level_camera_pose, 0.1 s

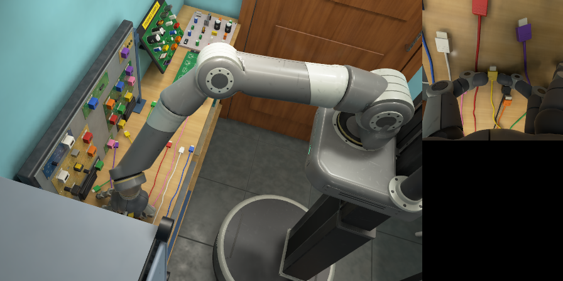R -139 1144 452, -4 100 1, -98 -4 18, 14, tips 0 -20 156, 30 122 160, 0 17 159, -30 122 160. Base. Camera 1946, 10 83 56, 99 -11 0
R465786363496600501402496518014t500500500i500500500m500500500r500500500 B500500500

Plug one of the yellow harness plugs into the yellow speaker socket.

R465786363496600501402496518000t500504500i500492506m500493497r500492506
